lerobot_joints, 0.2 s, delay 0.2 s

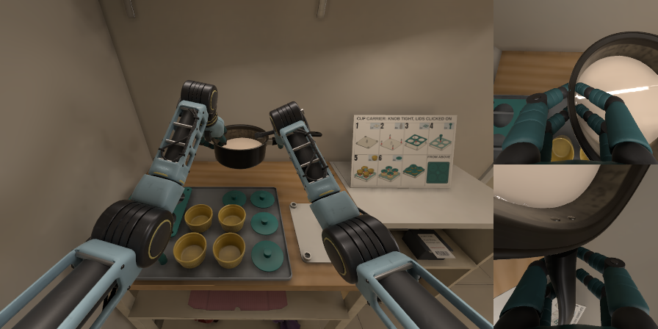R joints 68 -8 -18 54 -11 -75 10, 766 -131 654, 78 -16 -60, 62 21 75, 0, tips 19 -7 131, 19 6 131, -19 7 130, -19 -6 130. L joints 75 -10 -10 50 -1 -91 105, 724 110 657, 57 1 -82, 1 -100 0, 0, tips 19 6 130, 19 -6 131, -19 -5 131, -19 7 131. Torso joints 643. Base. Head 0 34. Camera 146 0 961, 82 0 -57, 0 -100 0
{"right_j1.pos": 68.3, "right_j2.pos": -7.5, "right_j3.pos": -17.7, "right_j4.pos": 54.4, "right_j5.pos": -11.2, "right_j6.pos": -75.0, "right_j7.pos": 9.9, "right_grip.pos": 0, "right_thumb_x.pos": 18.6, "right_thumb_y.pos": -6.8, "right_thumb_z.pos": 131.1, "right_index_x.pos": 18.6, "right_index_y.pos": 6.4, "right_index_z.pos": 130.7, "right_middle_x.pos": -18.6, "right_middle_y.pos": 6.6, "right_middle_z.pos": 130.1, "right_ring_x.pos": -18.6, "right_ring_y.pos": -6.5, "right_ring_z.pos": 130.0, "left_j1.pos": 75.3, "left_j2.pos": -10.0, "left_j3.pos": -10.1, "left_j4.pos": 49.9, "left_j5.pos": -1.3, "left_j6.pos": -91.1, "left_j7.pos": 104.6, "left_grip.pos": 0, "left_thumb_x.pos": 18.7, "left_thumb_y.pos": 5.9, "left_thumb_z.pos": 129.9, "left_index_x.pos": 18.6, "left_index_y.pos": -6.4, "left_index_z.pos": 130.7, "left_middle_x.pos": -18.6, "left_middle_y.pos": -5.4, "left_middle_z.pos": 130.6, "left_ring_x.pos": -18.6, "left_ring_y.pos": 6.9, "left_ring_z.pos": 130.7, "t1.pos": 642.8, "forward.pos": 0.0, "left.pos": 0.0, "turn_left.pos": 0.0, "pan.pos": 0.1, "tilt.pos": 34.3}

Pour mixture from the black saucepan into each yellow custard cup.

{"right_j1.pos": 69.0, "right_j2.pos": -7.7, "right_j3.pos": -17.5, "right_j4.pos": 52.8, "right_j5.pos": -11.0, "right_j6.pos": -74.5, "right_j7.pos": 10.1, "right_grip.pos": 0, "right_thumb_x.pos": 18.6, "right_thumb_y.pos": -2.6, "right_thumb_z.pos": 129.7, "right_index_x.pos": 18.6, "right_index_y.pos": 3.6, "right_index_z.pos": 128.9, "right_middle_x.pos": -18.6, "right_middle_y.pos": 3.5, "right_middle_z.pos": 128.6, "right_ring_x.pos": -18.6, "right_ring_y.pos": -3.3, "right_ring_z.pos": 128.6, "left_j1.pos": 75.8, "left_j2.pos": -10.1, "left_j3.pos": -10.1, "left_j4.pos": 48.6, "left_j5.pos": -1.1, "left_j6.pos": -90.4, "left_j7.pos": 104.5, "left_grip.pos": 0, "left_thumb_x.pos": 19.2, "left_thumb_y.pos": -17.2, "left_thumb_z.pos": 115.8, "left_index_x.pos": 18.6, "left_index_y.pos": 28.9, "left_index_z.pos": 102.3, "left_middle_x.pos": -18.6, "left_middle_y.pos": 30.5, "left_middle_z.pos": 100.8, "left_ring_x.pos": -18.6, "left_ring_y.pos": -28.8, "left_ring_z.pos": 101.9, "t1.pos": 643.2, "forward.pos": -72.9, "left.pos": 50.5, "turn_left.pos": 0.2, "pan.pos": 0.1, "tilt.pos": 34.3}
